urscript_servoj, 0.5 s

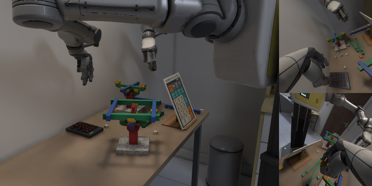R joints 70 27 -48 73 109 -102 -69, 616 -36 1027, -13 -7 -99, -69 73 4, 19, tips 16 32 134, 26 68 135, 7 68 135, -11 47 60. L joints 51 88 -64 124 74 -38 18, 577 339 1025, 0 0 -100, -79 62 0, 36, tips 14 -25 134, 26 -76 135, 7 -77 135, -10 -44 71. Torso joints 790. Base. Camera -401 775 1288, 78 -56 -29, -58 -81 0
servoj([1.2157, 0.4633, -0.8340, 1.2791, 1.8989, -1.7793, -1.2090]) # right
rq_move(207) # right
set_thumb([0.016, 0.032, 0.134]) # right
set_index([0.026, 0.068, 0.135]) # right
set_middle([0.007, 0.068, 0.135]) # right
set_ring([-0.011, 0.047, 0.060]) # right
servoj([0.8978, 1.5367, -1.1177, 2.1724, 1.2889, -0.6706, 0.3085]) # left
rq_move(168) # left
set_thumb([0.014, -0.025, 0.134]) # left
set_index([0.026, -0.076, 0.135]) # left
set_middle([0.007, -0.077, 0.135]) # left
set_ring([-0.010, -0.044, 0.071]) # left
set_torso([0.790])
set_base([0.000, 0.000, 0.0000])

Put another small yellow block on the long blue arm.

servoj([1.2151, 0.4648, -0.8338, 1.2762, 1.8988, -1.7810, -1.2131]) # right
rq_move(244) # right
set_thumb([0.016, 0.046, 0.131]) # right
set_index([0.025, 0.060, 0.133]) # right
set_middle([0.006, 0.062, 0.132]) # right
servoj([0.8996, 1.5324, -1.1175, 2.1720, 1.2857, -0.6739, 0.3125]) # left
set_ring([-0.010, -0.044, 0.070]) # left
set_base([0.000, 0.000, 0.1073])
